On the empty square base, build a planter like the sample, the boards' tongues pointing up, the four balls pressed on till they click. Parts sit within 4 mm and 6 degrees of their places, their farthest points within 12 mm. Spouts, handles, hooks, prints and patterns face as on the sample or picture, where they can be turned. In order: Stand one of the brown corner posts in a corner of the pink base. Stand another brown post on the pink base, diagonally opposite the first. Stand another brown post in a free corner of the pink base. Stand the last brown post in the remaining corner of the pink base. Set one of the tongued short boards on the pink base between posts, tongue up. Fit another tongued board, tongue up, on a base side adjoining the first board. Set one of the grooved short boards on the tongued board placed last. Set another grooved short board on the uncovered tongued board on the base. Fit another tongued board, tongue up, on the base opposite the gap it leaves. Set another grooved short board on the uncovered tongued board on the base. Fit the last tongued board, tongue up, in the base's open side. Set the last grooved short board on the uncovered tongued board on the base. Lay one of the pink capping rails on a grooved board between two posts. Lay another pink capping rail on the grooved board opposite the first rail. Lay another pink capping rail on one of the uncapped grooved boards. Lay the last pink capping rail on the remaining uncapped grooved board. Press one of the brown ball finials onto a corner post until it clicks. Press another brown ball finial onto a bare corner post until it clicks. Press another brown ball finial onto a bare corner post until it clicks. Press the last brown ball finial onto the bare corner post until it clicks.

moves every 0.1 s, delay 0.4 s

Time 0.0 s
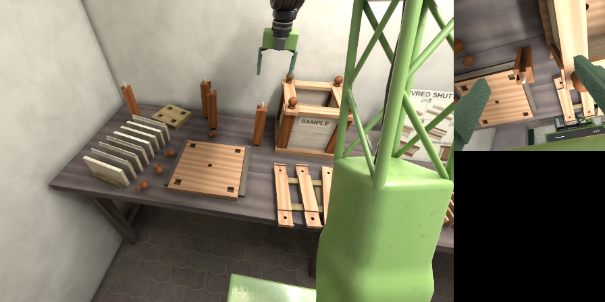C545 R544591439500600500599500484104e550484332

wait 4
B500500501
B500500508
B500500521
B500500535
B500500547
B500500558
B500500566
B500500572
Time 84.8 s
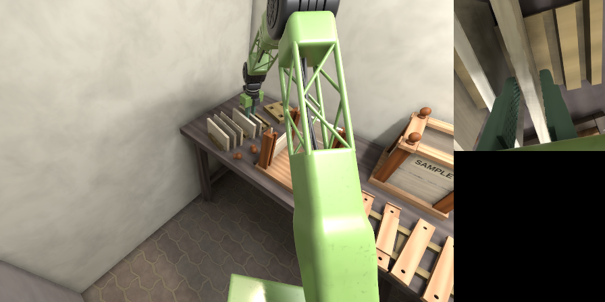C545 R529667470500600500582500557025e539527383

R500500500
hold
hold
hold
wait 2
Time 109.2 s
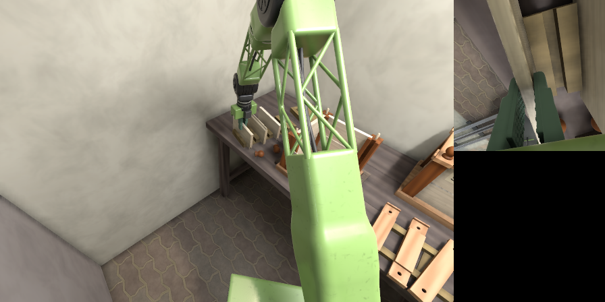C545 R519668449500600500589500545012e532518374

R500472500
R500460500
R500451500
R501447499
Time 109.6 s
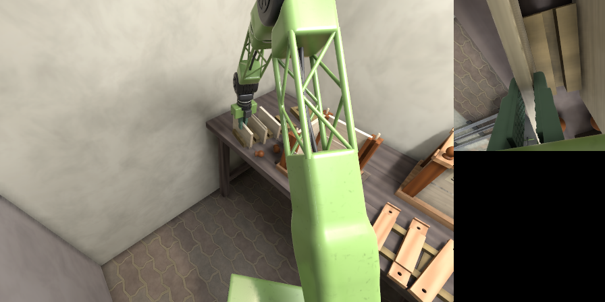C545 R519666449500600500589500545012e532517374

R504449495
R510451488500499500500
R517457480500498500500
R524461473499498500500
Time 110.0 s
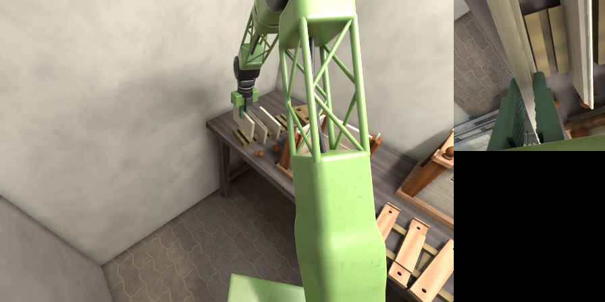C545 R519649449500600500589500545012e533509366

R528464469499497500500
R529467468500497500500
R529469466500497500500
R530471465499497500500
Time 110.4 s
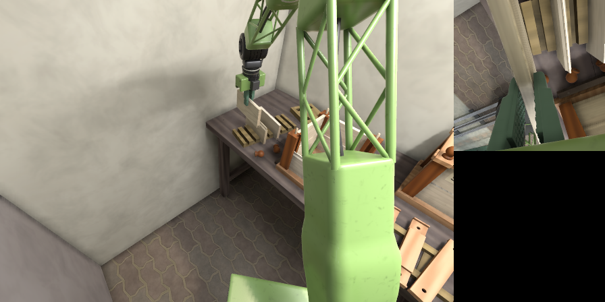C545 R524629443500600500588500547012e538498353

R531472465499497500500
R531473465500497499500
R531474464500497499500
R531475464499496500500
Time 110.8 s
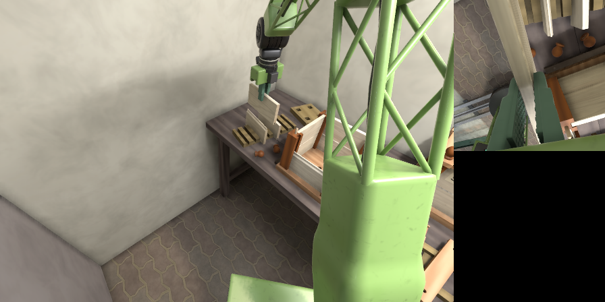C545 R537614429500600500586500551012e545487336

R532477465499496500500
R532479465500497500500
R532482464500497500500
R532487464499497500500
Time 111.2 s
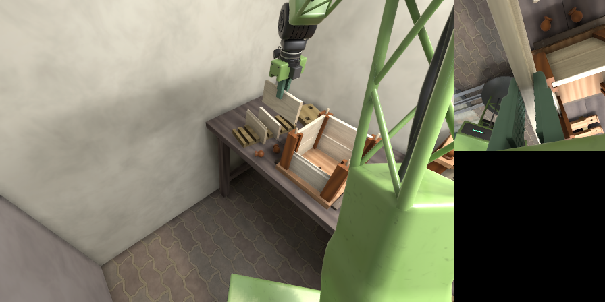C545 R550603413500600501584499555012e552478318

R531495464499497499500
R531502465500496499500
R528515468500497500500
R524528473499498500500
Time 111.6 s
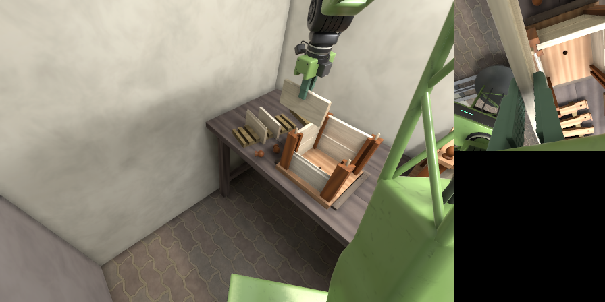C545 R564595398500600500581500559012e557472301

R516537483499498500500
R509538490
R504530496
R501518499
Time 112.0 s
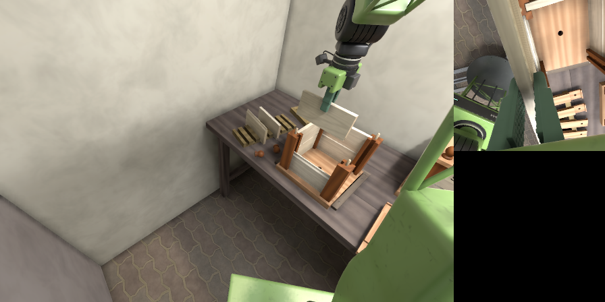C545 R577598384499600500578500563012e560469290

R500508499
hold
hold
hold
